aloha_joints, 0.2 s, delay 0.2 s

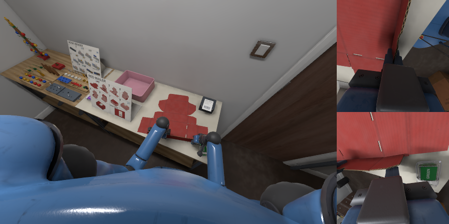R joints -3 -15 113 19 -89 7, 375 -125 45, 14 33 -93, -2 -94 -34, 0. L joints -22 -4 106 0 -101 -68, 392 89 45, 3 0 -100, -100 1 -3, 7. Torso joints 676. Base. Camera 97 11 848, 53 9 -84, 16 -99 0
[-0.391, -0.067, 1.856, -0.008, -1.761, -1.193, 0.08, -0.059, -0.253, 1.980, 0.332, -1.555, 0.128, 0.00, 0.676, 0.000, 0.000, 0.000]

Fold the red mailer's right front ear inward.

[-0.389, -0.067, 1.844, -0.005, -1.762, -1.185, 0.00, -0.123, -0.095, 1.837, 0.317, -1.550, 0.192, 0.00, 0.676, 0.000, 0.000, 0.000]
